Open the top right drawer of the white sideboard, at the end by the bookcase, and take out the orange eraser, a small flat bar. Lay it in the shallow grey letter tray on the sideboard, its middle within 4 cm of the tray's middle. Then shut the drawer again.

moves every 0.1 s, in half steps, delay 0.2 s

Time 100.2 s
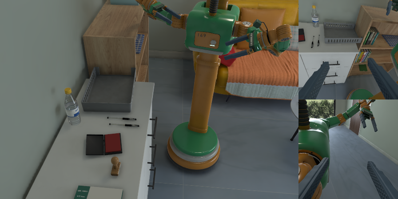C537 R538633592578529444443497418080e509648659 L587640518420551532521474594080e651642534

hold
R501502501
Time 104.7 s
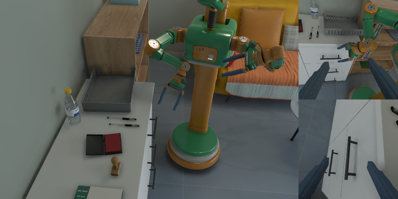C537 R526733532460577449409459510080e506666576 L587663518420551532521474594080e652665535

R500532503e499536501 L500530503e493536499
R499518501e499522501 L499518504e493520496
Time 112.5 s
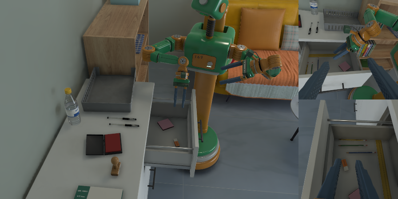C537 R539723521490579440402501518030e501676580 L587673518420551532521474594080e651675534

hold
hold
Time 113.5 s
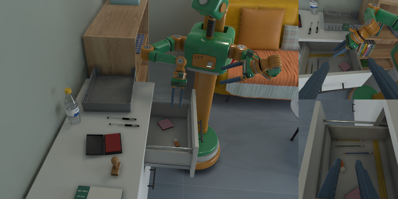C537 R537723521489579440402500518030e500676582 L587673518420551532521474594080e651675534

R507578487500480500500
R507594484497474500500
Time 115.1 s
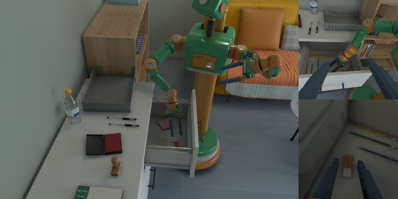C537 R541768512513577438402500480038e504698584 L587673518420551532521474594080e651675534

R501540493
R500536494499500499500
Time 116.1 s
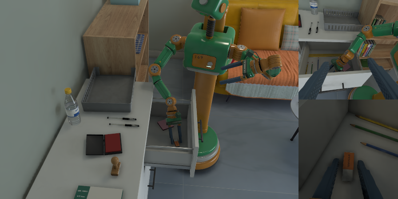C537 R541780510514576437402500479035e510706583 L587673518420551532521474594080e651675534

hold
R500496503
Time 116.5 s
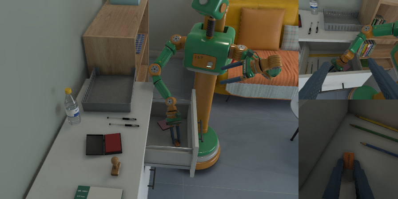C537 R541780510514577437402500479020e510706583 L587673518420551532521474594080e651675534

R487434507500518500500e475468503
R479426510499530499500e476474508
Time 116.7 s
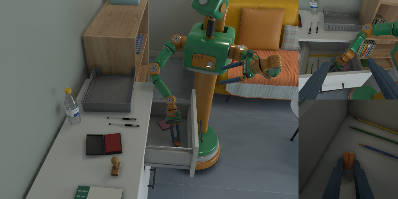C537 R540776510513577437402500480020e509704583 L587673518420551532521474594080e651675534

R475426512499536499500
R473430513499538499500
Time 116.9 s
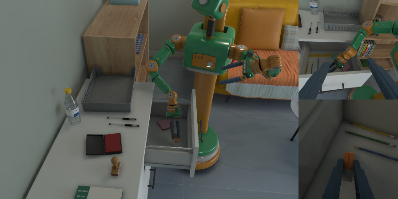C537 R539769511508577436401500488020e506701584 L587673518420551532521474594080e651675534

R472434515500540500500
R472434515500540500500
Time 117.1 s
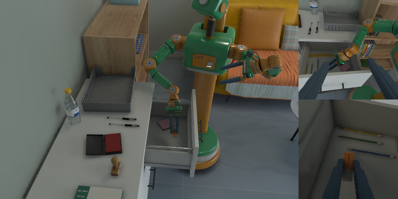C537 R536760512499577436400501502020e503698585 L587673518420551532521474594080e651675534

R472432515500538500500
R471434516500538500500
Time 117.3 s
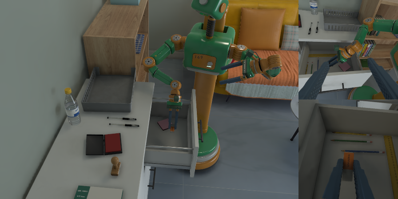C537 R533753514490577437401501517020e502696585 L587673518420551532521474594080e651675534

R468434516499540501500e504472482
R465434516499540501500e504468482
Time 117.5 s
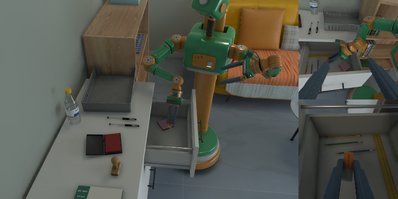C537 R530746516482577439405501530020e502694584 L587673518420551532521474594080e651675534

R462432519500540500500
R458432521500540500500
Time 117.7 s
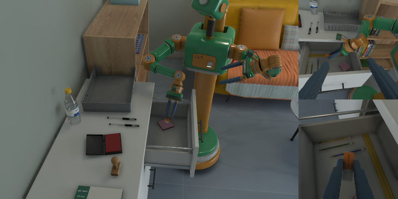C537 R526738517472577442410501544020e502691583 L587673518420551532521474594080e651675534

R452434521500540500500
R445434523500540500500e497450494
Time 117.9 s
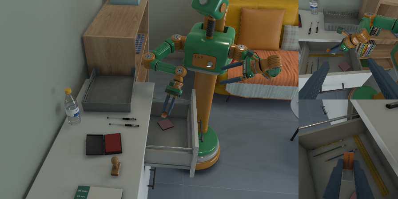C537 R522731519465577447417501556020e502688581 L587673518420551532521474594080e651675534

R438432524499538501500e492432500
R434432526499538501500e493426510
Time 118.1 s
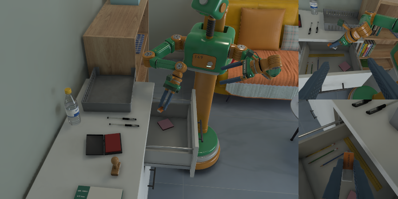C537 R517724522458577452426501568020e502685580 L587673518420551532521474594080e651675534

R424432527499540501500e492432517
R419432528499540501500e494434524
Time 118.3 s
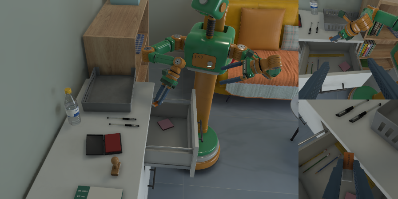C537 R510716524451577458437501577020e501677581 L587673518420551532521474594080e652674535

R414436529500538503500e496436527
R413440533500538503500e499450524
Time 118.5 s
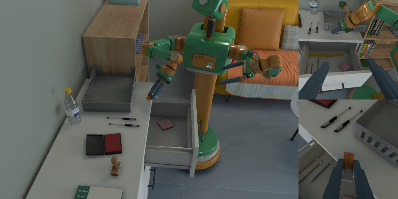C537 R502709527446577466449502586020e500670583 L587672518420551532521474594080e651675534

R415452535500538503500e502462518
R417470535500540503500e502478513
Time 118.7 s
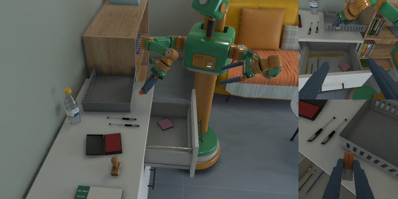C537 R493702530441577474461501592020e499662586 L587673518420551532521474594080e651675534

R422488536500538503500e500492506
R426502540500538503500
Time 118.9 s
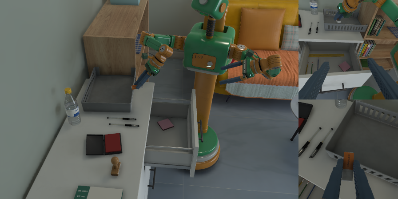C537 R483698534438577483475501597020e499658589 L587673518420551532521474594080e652675535

R430518541500538503500
R433534544500538503500
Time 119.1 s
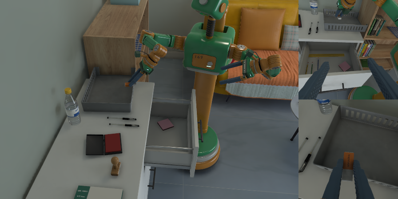C537 R475697537437577493490501599020e499657590 L587673518420551532521474594080e651675534

R436546544500538503500
R439556544501538501500
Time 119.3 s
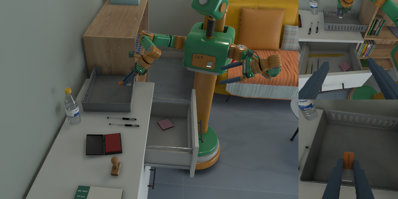C537 R467700542436577502504501600020e498658591 L587673518420551532521474594080e651675534

R439560544501536501500
R443558543500534500500
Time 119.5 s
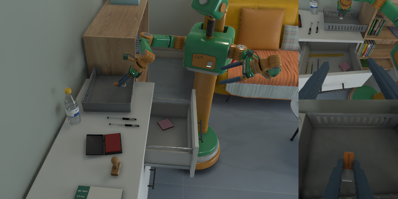C537 R460705546437577512519501598020e497661591 L587673518420551532521474594080e652675535

R454550537499528501500
R467540529500522503500
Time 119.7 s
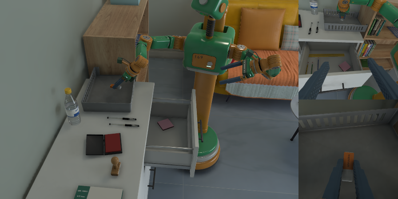C537 R454712551440577521533500595020e496664590 L587673518420551532521474594080e652675535

R481530517501512501500
R493524507500504500500
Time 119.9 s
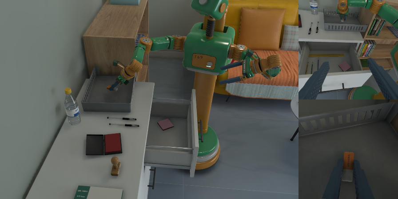C537 R449717555442577527542500591020e496668588 L586673518420551532521474594080e652675535

R500520503
R500518503
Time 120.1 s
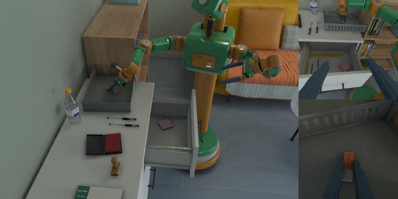C537 R447720556443577529546500589020e497670587 L587673518420551532521474594080e652675535

R500510503
hold
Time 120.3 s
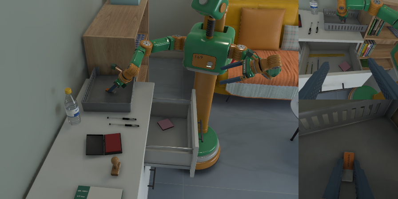C537 R447722556443577529546500589020e497671587 L587673518420551532521474594080e652675535

R503500503
hold
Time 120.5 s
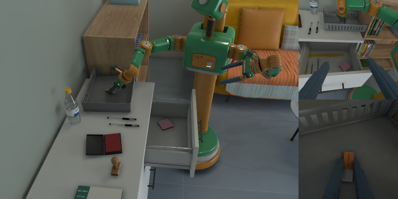C537 R447723556443577529546500589020e497672587 L587673518420551532521474594080e652675535

R503500503500500500524
hold
hold
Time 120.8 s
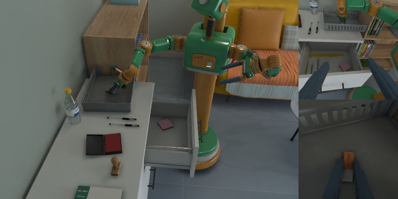C537 R447723556443577529546500589021e497672587 L587673518420551532521474594080e651675535

hold
R501496501
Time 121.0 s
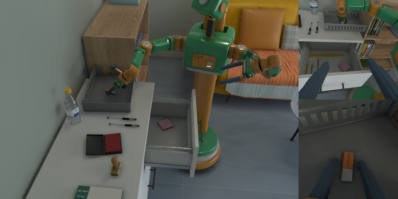C537 R447723556443577529546500589044e497672587 L587673518420551532521474594080e651675535

R508474497
R522452491500496503500
R547444476499482504500
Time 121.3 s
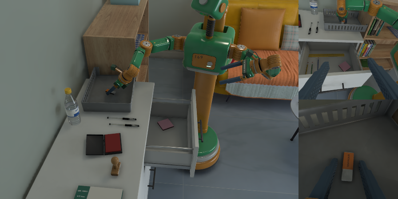C537 R447723556443577529546500589044e497672587 L587673518420551532521474594080e651675535

R570444461499472504500
R582446454499466504500
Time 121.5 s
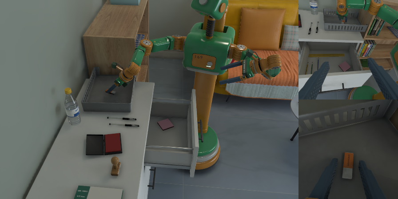C537 R449718555442576528544500590044e497669587 L586673518420551532521474594080e651675534

R588450451500464503500e517464491
R592458452499462501500e522458488
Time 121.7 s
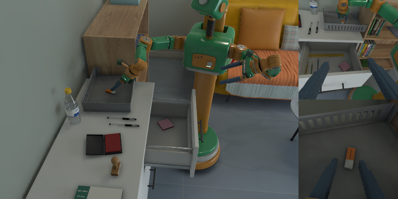C537 R456712550438575521534502594044e497666588 L587673518420551532521474594080e651675534

R598470458499462501500e527454489
R605484465499462499500e525466485
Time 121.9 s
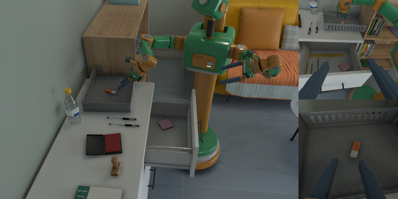C537 R466706545434574512521503598044e498662588 L587673518420551532521474594080e651675534

R610498469497464494500e526474484
R611512476496464493500e528476482
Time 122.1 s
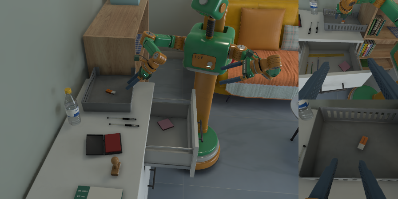C537 R477702540432573502506504600044e501657587 L587673518420551532521474594080e651675534

R611524482497466492500e526488478
R611528484497466492500e528496474
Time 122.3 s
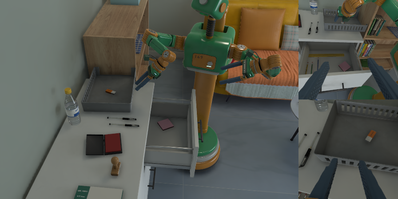C537 R489702536433574491492505600044e504654585 L587673518420551532521474594080e651675534

R613530486497466492500
R613530486498466490500
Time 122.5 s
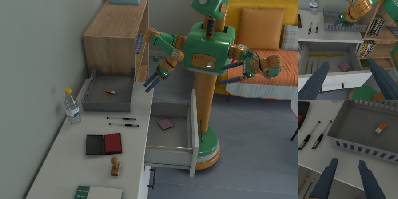C537 R501704534436575482479506598044e507652583 L587673518420551532521474594080e651674534

R613532486498466490500
R614530487497466492500
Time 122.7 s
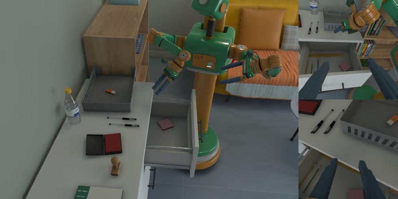C537 R513707532440575473467508594044e510651580 L587673518420551532521474594080e651675534

R616530486495466490500
R616530488497466489500
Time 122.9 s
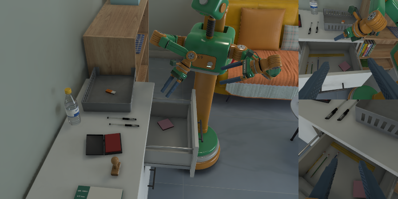C537 R525710530446577465456509589044e515652576 L587673518420551532521474594080e651675534

R616530488498466490500e557510472
R616528488497464492500
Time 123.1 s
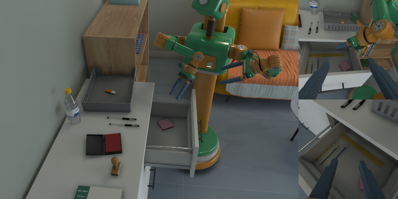C537 R538713529453577458445512583044e521653572 L587673518420551532521474594080e651675534

R616528488497464492500
R616530488497466492500e555534477
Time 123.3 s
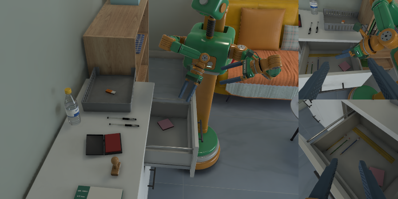C537 R550716527460578452436514576044e527654569 L587673518420551532521474594080e651675534

R611534490496464493500
R596550497499462499500
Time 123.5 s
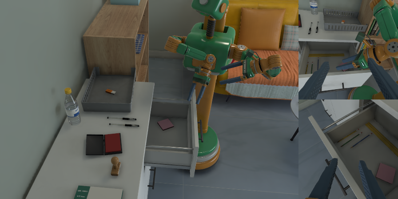C537 R563719526468578446427516566044e534656566 L587673518420551532521474594080e651675534

R574570504500462506500
R536588509503468514500e525566488
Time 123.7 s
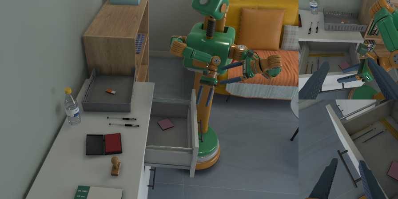C537 R575723524477578442420518557044e541660564 L587673518420551532521474594080e651675534

R499598516505472518500e503586489
R481592517505476518500e490582496
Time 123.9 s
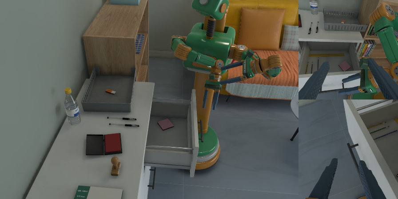C537 R583730524483577439412516545044e547665563 L587673518420551532521474594080e651675534

R474576519503482517500e486564500
R464544515503492511500e476538502
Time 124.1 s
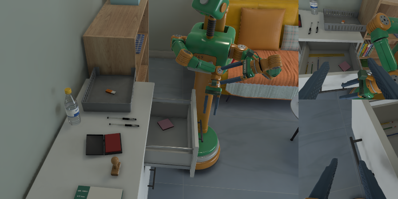C537 R583741525483577439407508536044e547674561 L587673518420551532521474594080e651674534

R452514513502500504500e463510501
R434498512500512500500e455494501
